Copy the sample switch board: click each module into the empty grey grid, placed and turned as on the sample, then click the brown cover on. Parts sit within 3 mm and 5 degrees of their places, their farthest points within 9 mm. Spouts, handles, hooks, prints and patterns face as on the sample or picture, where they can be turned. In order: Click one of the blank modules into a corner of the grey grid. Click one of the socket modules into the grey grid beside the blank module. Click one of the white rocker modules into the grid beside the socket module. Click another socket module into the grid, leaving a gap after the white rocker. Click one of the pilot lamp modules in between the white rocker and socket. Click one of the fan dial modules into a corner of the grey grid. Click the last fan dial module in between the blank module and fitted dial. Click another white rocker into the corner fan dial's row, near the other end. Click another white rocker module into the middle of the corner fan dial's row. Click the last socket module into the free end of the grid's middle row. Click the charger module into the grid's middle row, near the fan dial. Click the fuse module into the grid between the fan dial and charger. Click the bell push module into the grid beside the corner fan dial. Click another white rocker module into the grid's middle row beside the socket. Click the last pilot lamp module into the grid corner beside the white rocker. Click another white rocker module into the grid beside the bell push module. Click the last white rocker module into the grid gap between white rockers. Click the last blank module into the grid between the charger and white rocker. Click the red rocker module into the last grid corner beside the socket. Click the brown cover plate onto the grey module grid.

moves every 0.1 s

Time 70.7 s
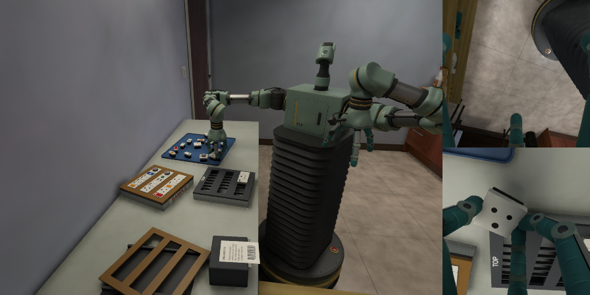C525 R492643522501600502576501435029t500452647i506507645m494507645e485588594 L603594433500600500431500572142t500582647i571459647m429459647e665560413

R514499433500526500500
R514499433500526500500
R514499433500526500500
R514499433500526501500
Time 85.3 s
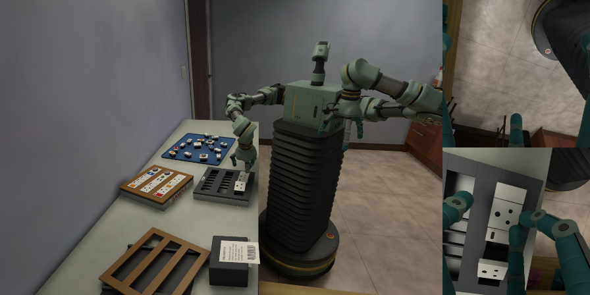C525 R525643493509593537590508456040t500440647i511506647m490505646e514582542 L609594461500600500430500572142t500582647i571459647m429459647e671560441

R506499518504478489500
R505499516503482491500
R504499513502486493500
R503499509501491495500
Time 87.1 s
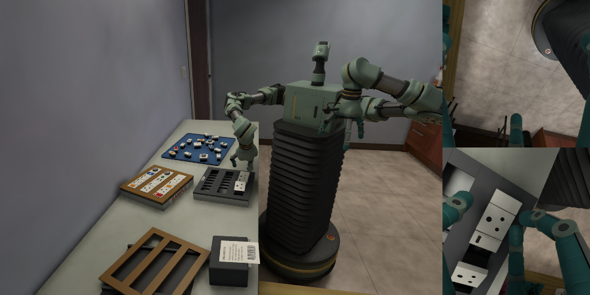C525 R526642494511590542597498478040t500440647i511506647m490505646e513580539 L609593458500600499430500572142t500582647i571459647m429459647e671560438

B539530499
B543533499
B541532500
B533526500
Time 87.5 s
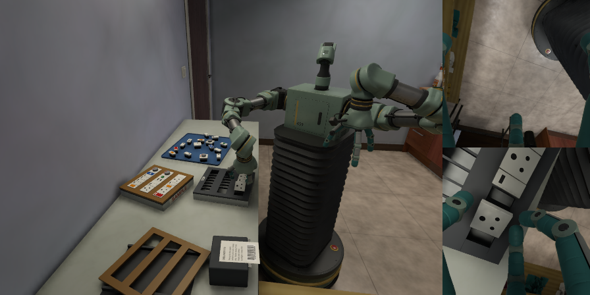C525 R522644469511589543597499478040t500440647i511506647m490505646e510581518 L605595432500600501430499572142t500582647i571459647m429459647e667560417

B521517500
B509507500
hold
hold
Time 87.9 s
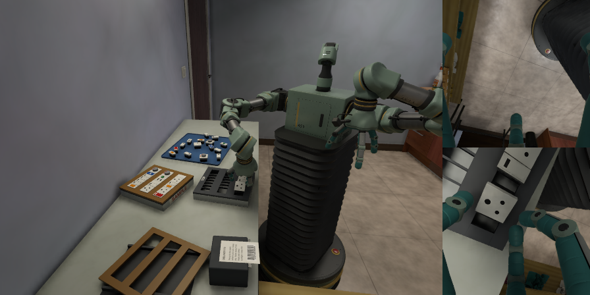C525 R522643467511590542597498478040t500440647i511506647m490505646e507580512 L605593431500600500431500572142t500582647i571459647m429459647e666559410

hold
hold
hold
hold
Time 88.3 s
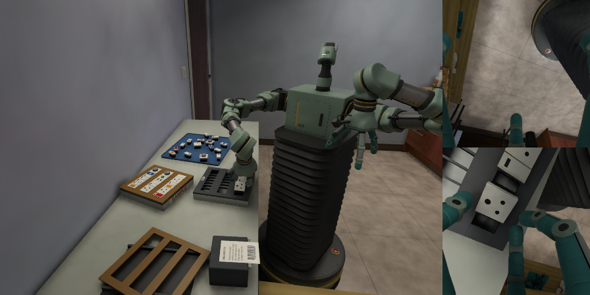C525 R522643466511590543597499478040t500440647i511506647m490505646e509580511 L605594429500600501430500572142t500582647i571459647m429459647e667560410

hold
hold
hold
hold
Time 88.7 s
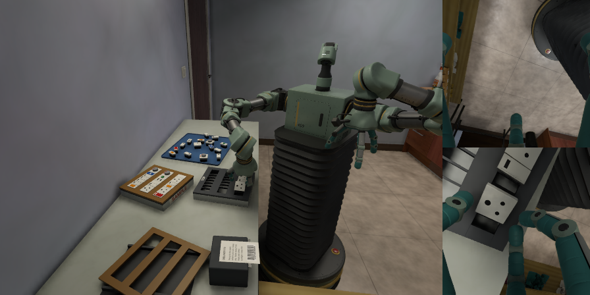C525 R522643467511590542597498478040t500440647i511506647m490505646e508580511 L605594430500600500431500572142t500582647i571459647m429459647e667560410

hold
R500508501
R500517502500501500500
R501522505
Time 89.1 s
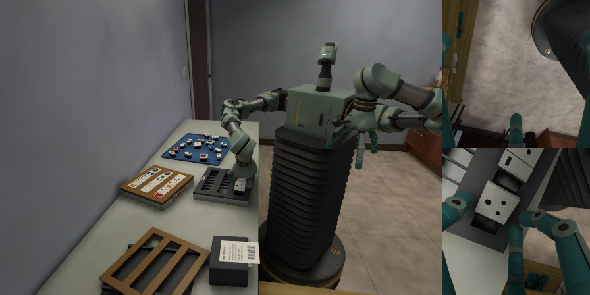C525 R522646466511590542597499477040t500440647i511506647m490505646e508582511 L605594430500600500430500572142t500582647i571459647m429459647e667560410

R501520507
R500516508
R499512508
R499507506
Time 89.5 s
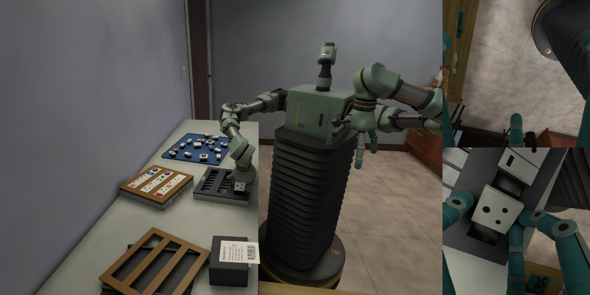C525 R521652468512590542597499477040t500440647i511506647m490505646e507586512 L605594430500600500431500572142t500582647i571459647m429459647e667560410

hold
R500501503
hold
hold
Rm499501501
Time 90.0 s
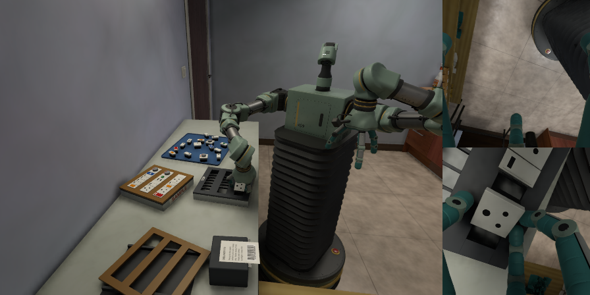C525 R521653469512590542597499477040t500440647i511506647m490506646e507587513 L605594430500600500431500572142t500582647i571459647m429459647e667560410

Rt500521500i488493493m513493492
hold
Rt500518500i487492492m513492492
Rt500523497i488492491m512491491
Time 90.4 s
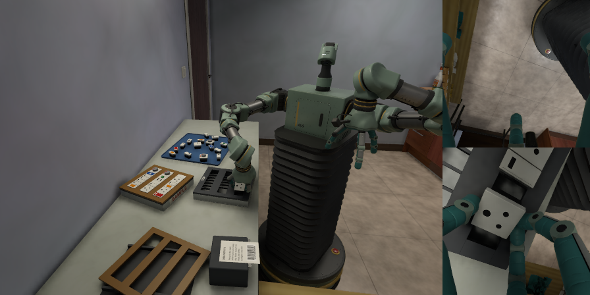C525 R521653469511590542597499477029t500449647i507505645m494505644e507587513 L604594430500600500431500572142t500582647i571459647m429459647e667560410

Rt500524496
Rm511490491
Ri489491492
Ri489490492
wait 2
R502492501
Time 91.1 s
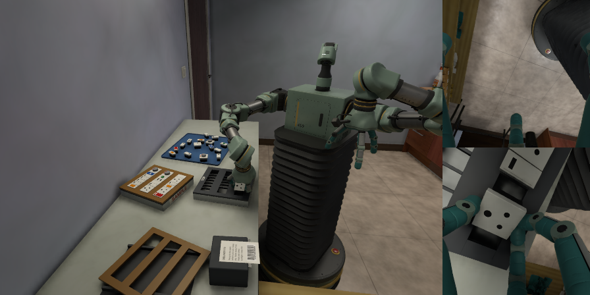C525 R521653469511590542597499477028t500450647i506506645m494505644e507587513 L604594430500600500431500572142t500582647i571459647m429459647e667560410

R502486501
R502482501497500501500
R502483502494500502500
R502486503490500504500
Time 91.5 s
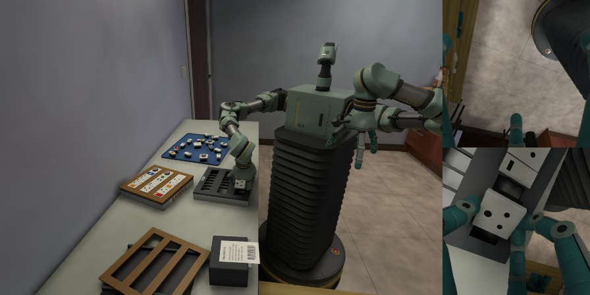C525 R521649469510591541597499477028t500451647i506506645m494506644e506584514 L604594430500600500431500572142t500582647i571459647m429459647e667560410

R501491504486500506500
R500494505483500507500
R500496505482500507500
R500496505481500507500
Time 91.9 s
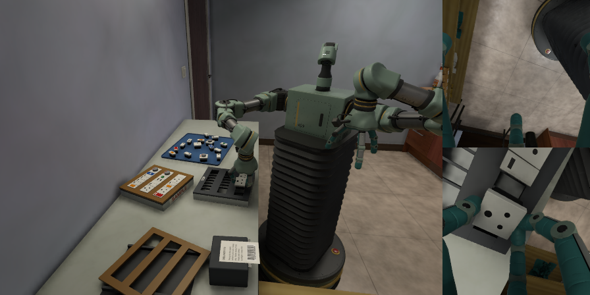C525 R521647469504597525597502477028t500451647i506506645m494506644e500585522 L605594430500600500431500572142t500582647i571459647m429459647e667560410

R501496504482500507500
R501497504484501506500
R501497503487501505500
R501497503491500503500
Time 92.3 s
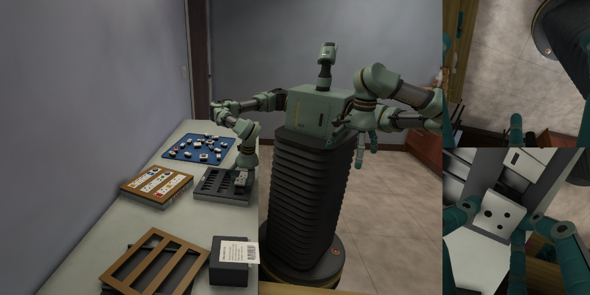C525 R521646469497600507597504476028t500451647i506506645m494506644e495587530 L605594430500600500431500572142t500582647i571459647m429459647e667560410

R501498502495500502500
hold
hold
hold
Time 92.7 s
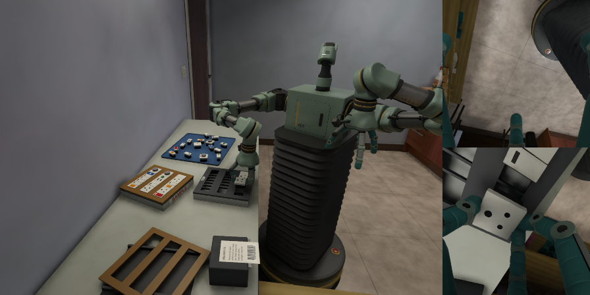C525 R521646469496600503597505475028t500451647i506506645m494506644e494588532 L605594430500600500431500572142t500582647i571459647m429459647e667560410

R500505501
R499510501
R499515501
R500516501
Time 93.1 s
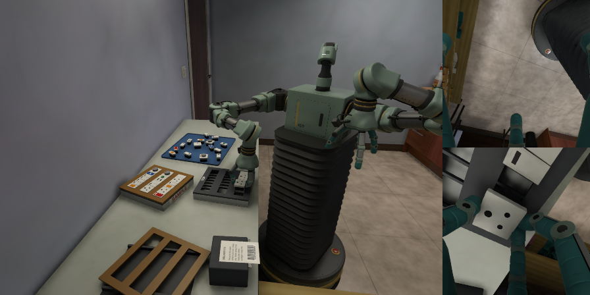C525 R521650469496600503597505476028t500451647i506506645m494506644e494590532 L605594430500600500431500572142t500582647i571459647m429459647e667560410

R500515501
R501514502
R500509502
R500505502
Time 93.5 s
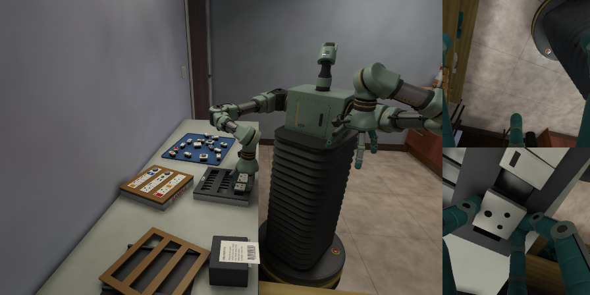C525 R521654469496600503597505476028t500451647i506506645m494506644e494593532 L605594430500600500431500572142t500582647i571459647m429459647e667560410

hold
hold
Rt500496500i504502499m496502499
Rt500478498i506504500m494504500
Rt500478497m494504499
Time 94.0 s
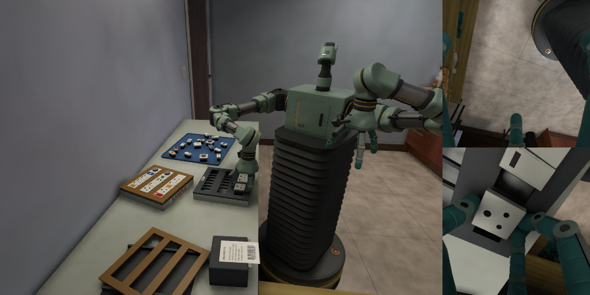C525 R521655469496600503597505476036t500444647i508507644m492507644e494593532 L605594430500600500431500572142t500582647i571459647m429459647e667560410

Rt500481497i507504500m495503500
Rt500501500i509504501m496502501
Rt500509502i508504502m500500501
Rt500510502i503501503m502499501
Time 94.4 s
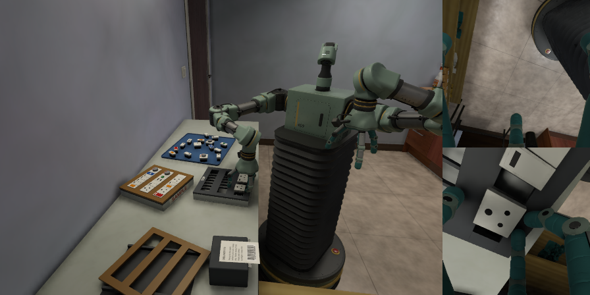C525 R521654469496600503597505475052t500433646i515511644m488510644e494593532 L605594430500600500431500572142t500582647i571459647m429459647e667560410

Rt500506501i495497501m504497501
Ri494496501
Ri493497501m501499500
Ri493497500
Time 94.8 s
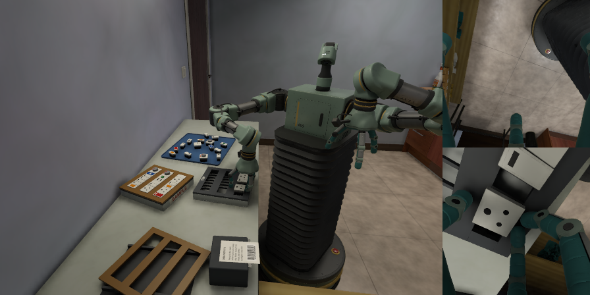C525 R521654470496600503597505476041t500439647i510508645m491508645e494593532 L605594430500600500431500572142t500582647i571459647m429459647e667560410

Rm499501500
Ri498501499
Ri504504499
R501497501i506505500m498501500
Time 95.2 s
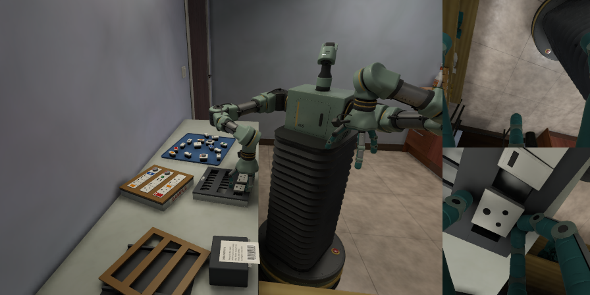C525 R521654469496600503597505476039t500439647i506507644m491508644e494593532 L605594430500600500431500572142t500582647i571459647m429459647e667560410

R502493500i507504500m497502500
R502487500i503501501m496503500
R500482501t500502500i501498501m499500501
R495482503499500499500i500497502m500498502
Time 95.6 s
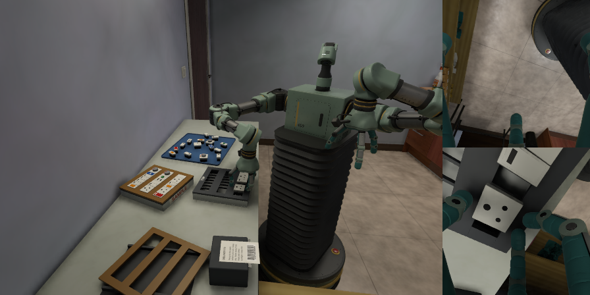C525 R522652469496600503597505476046t500439647i512510645m488510644e494591531 L605594430500600500431500572142t500582647i571459647m429459647e667560410

R489487505498500497500t500502500
R487493506497500496500
Rt500501500
R494499503i500499500m500499500
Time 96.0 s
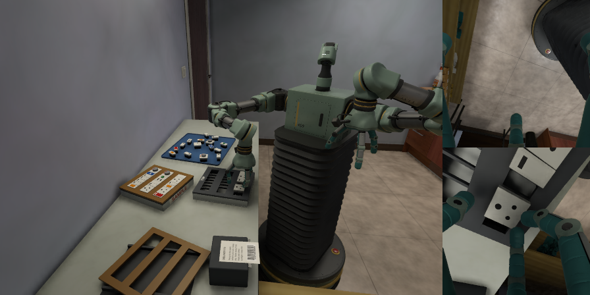C525 R518649470499600500597501475042t500441647i512508646m488508646e492590535 L605594430500600500431500572142t500582647i571459647m429459647e667560410

hold
hold
hold
Rt500513499i495497500m505497500
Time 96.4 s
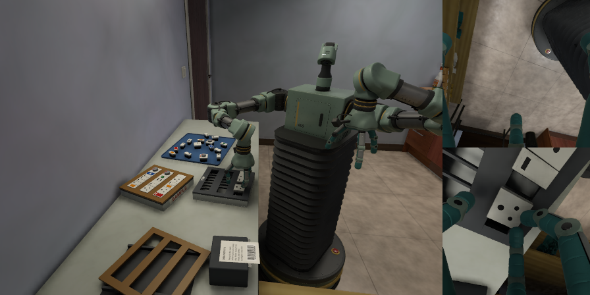C525 R518649470499600500597501476042t500442647i512507646m488507646e492590536 L605594430500600500431500572142t500582647i571459647m429459647e667560410

Rt500519500
Rt500518501
Rt500515501
Rt500515500
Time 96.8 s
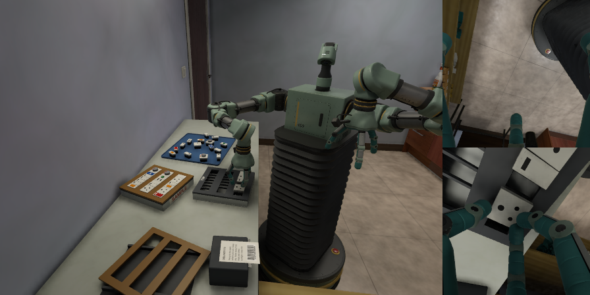C525 R518649470499600500597501475021t500462648i508504647m493504646e492590536 L605594430500600500431500572142t500582647i571459647m429459647e667560410

Rt500513499
hold
hold
hold
R499503502
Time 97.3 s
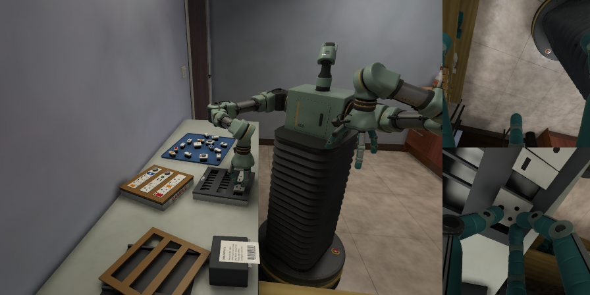C525 R518649470499600500597501475013t500475647i508504647m493504646e492590536 L605594430500600500431500572142t500582647i571459647m429459647e667560410

R499507502500501499500
R499512502
R499515502
R500519502
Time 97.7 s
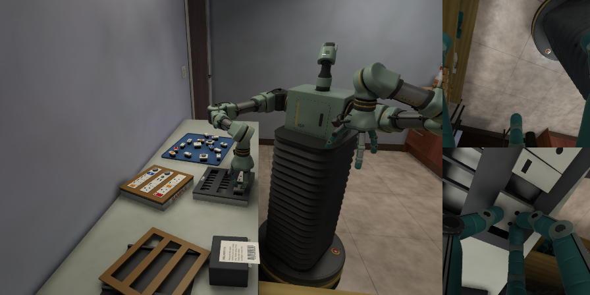C525 R518651470500600500597500475012t500475646i508504646m493504646e492592536 L605594430500600500431500572142t500582647i571459647m429459647e667560410

R500525503i499500500
R500526503t500501501i498499501m501499501
R500525503t500502500
Rt500504501i498500501m502499501
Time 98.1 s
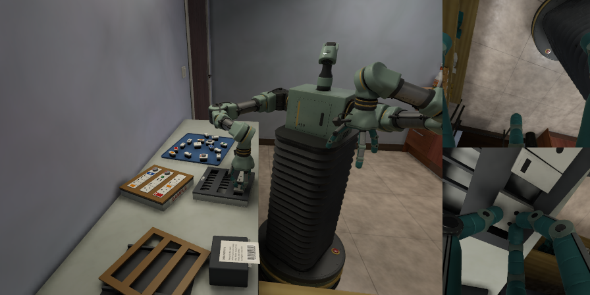C525 R518652470499600499597501474012t500474646i508503646m493503646e492593536 L605594431500600500431500572142t500582647i571459647m429459647e667560410

Rt500505501m502500502
Rt500507501
hold
R500519504
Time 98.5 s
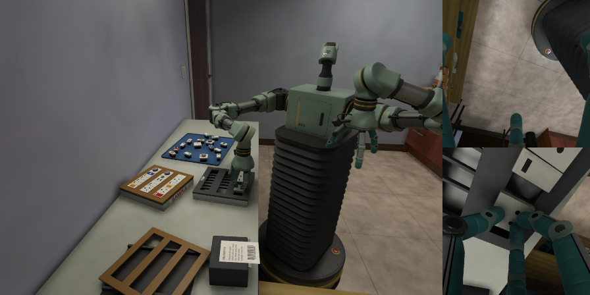C525 R517651470498600499596501474011t500476648i508505647m494505647e492593536 L605594430500600500431500572142t500582647i571459647m429459647e666560410

R500506504
R496491508501500498500t500498499
R490476515501501498500t500497497
R478468528500504499500
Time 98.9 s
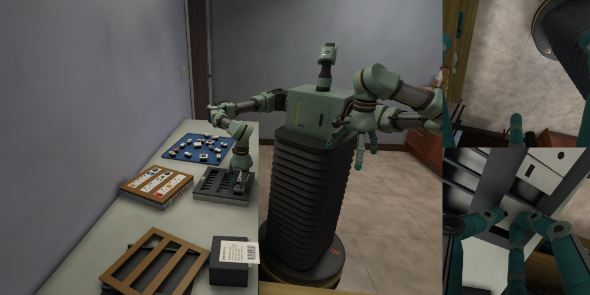C525 R515649472500600500596500473012t500475646i508504647m493504649e491591537 L604594429500600501430500572142t500582647i571459647m429459647e667560410

R467469541500506500500t500499499
R459481551500508500500t500501501m501500499
R453492556500508500500
R450497556500509500500
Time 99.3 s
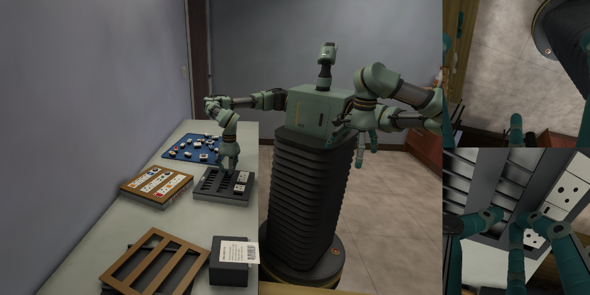C525 R502643487500600500594500466012t500475646i507504647m493504648e486586553 L605594430500600500431500572142t500582647i571459647m429459647e667560410

R448499557500509500500
R448499557500509500500i499500500
R449499557500509500500
R450499557500509500500
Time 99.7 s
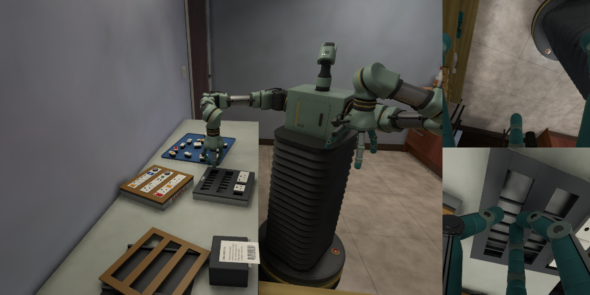C525 R485643504500600500590500456012t500475646i507504648m493504648e483586573 L604594430500600500431500572142t500582647i571459647m429459647e667560410

R450499557500509500500
R450499557500509500500
R450499557501509500500
R450499557501509500500
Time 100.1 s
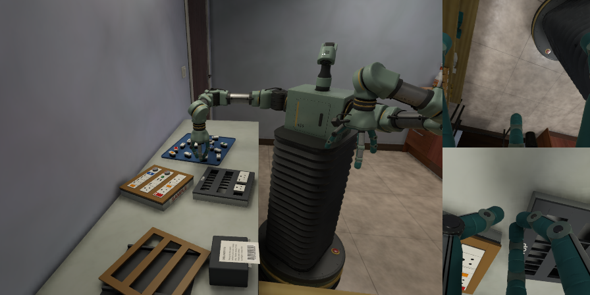C525 R469643522501600500585499448012t500475646i507504648m493504648e485585589 L604594430500600500431500572142t500582647i571459647m429459647e667560410

R450499557501509501500
R450499557500509501500
R449498557500510501500
R449498557500510501500
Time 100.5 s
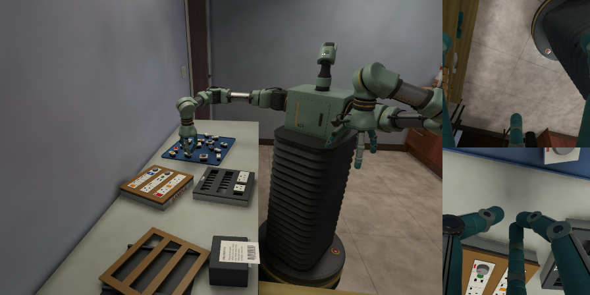C525 R452643540501600500579499439012t500475646i507504648m493504648e487585600 L604594430500600500431500572142t500582647i571459647m429459647e667560410

R450498557500509500500
R451502556500509500500
R452507555501509500500
R459515547501508501500
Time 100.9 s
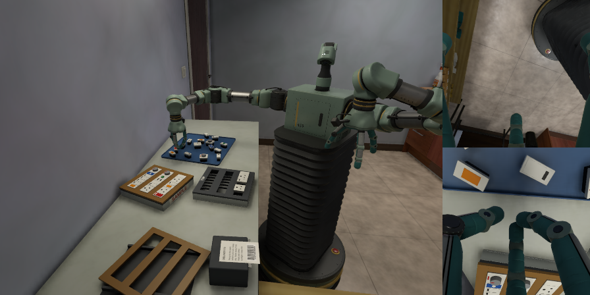C525 R435644557501600500573499431012t500475646i507504648m493504648e488585603 L604594430500600500431500572142t500582647i571459647m429459647e667560410

R471522534
R484521520500503501500
R494514509
hold
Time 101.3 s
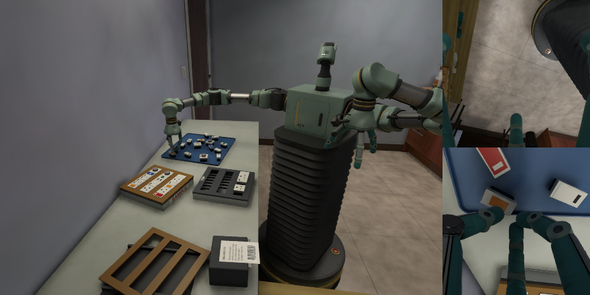C525 R429651564501600500570499429012t500476646i507504648m493504648e488587602 L604594430500600500431500572142t500582647i571459647m429459647e667560410

hold
hold
hold
R501499500
Rt500485501i503502499m495503500
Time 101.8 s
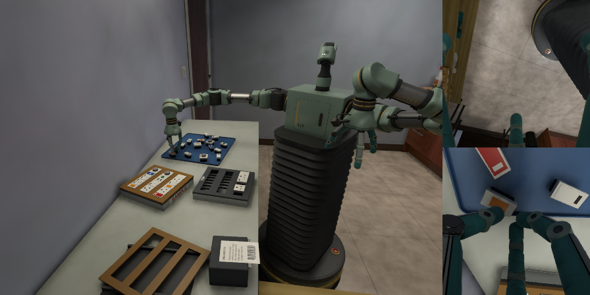C525 R429651564500600500570500428012t500475646i508504648m493504648e488588602 L604594430500600500431500572142t500582647i571459647m429459647e667560410

Rt500480503
Rt500480502m497502499
Rt500481500m499500499
Rt500484498
